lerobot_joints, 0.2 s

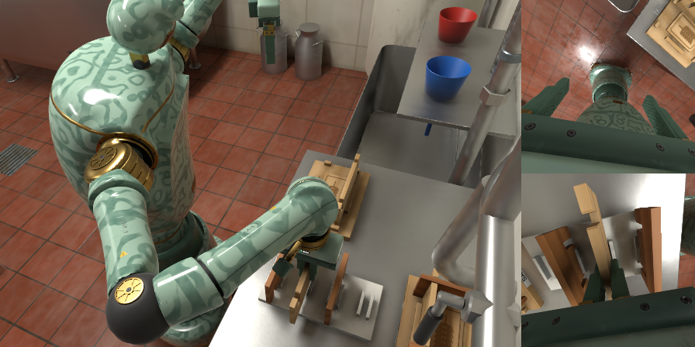R joints 122 71 -103 112 -120 113 -65, 463 -367 70, 1 -1 -100, -93 37 -1, 10. L joints 146 30 -89 101 -96 131 -151, 397 110 299, 0 0 -100, 0 -100 0, 110. Torso joints 229. Base. Camera 419 -761 758, -6 69 -72, 100 2 -6
{"right_j1.pos": 121.9, "right_j2.pos": 71.3, "right_j3.pos": -102.8, "right_j4.pos": 111.8, "right_j5.pos": -120.1, "right_j6.pos": 113.1, "right_j7.pos": -65.5, "right_grip.pos": 9, "left_j1.pos": 145.7, "left_j2.pos": 30.1, "left_j3.pos": -89.0, "left_j4.pos": 100.6, "left_j5.pos": -96.1, "left_j6.pos": 130.8, "left_j7.pos": -151.4, "left_grip.pos": 100, "t1.pos": 228.8, "forward.pos": 0.0, "left.pos": 0.0, "turn_left.pos": 0.0}

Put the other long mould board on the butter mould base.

{"right_j1.pos": 124.2, "right_j2.pos": 66.9, "right_j3.pos": -100.8, "right_j4.pos": 111.5, "right_j5.pos": -118.9, "right_j6.pos": 117.3, "right_j7.pos": -63.4, "right_grip.pos": 0, "left_j1.pos": 145.6, "left_j2.pos": 30.1, "left_j3.pos": -89.0, "left_j4.pos": 100.6, "left_j5.pos": -96.1, "left_j6.pos": 130.7, "left_j7.pos": -151.5, "left_grip.pos": 100, "t1.pos": 228.9, "forward.pos": -0.1, "left.pos": 0.0, "turn_left.pos": 0.0}
